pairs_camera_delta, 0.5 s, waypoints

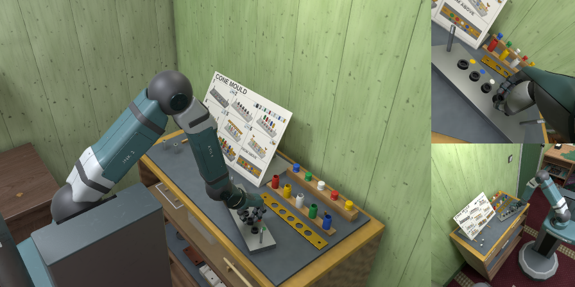R 109 241 1346, 2 78 63, 90 -29 33, 15, tips 14 32 124, 23 63 125, 6 62 124. Base. Camera 1918, -1 -80 -60

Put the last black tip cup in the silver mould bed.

position x=+0 y=+4 z=+3 rotation rx=+0.0 ry=+0.0 rz=-0.1 grip=-2 thumb thumb_x=+0 thumb_y=-1 thumb_z=+0 index index_x=+0 index_y=+1 index_z=+0 middle middle_x=+0 middle_y=+1 middle_z=+0 | base forward=+0 left=+0 turn_left=+0.0
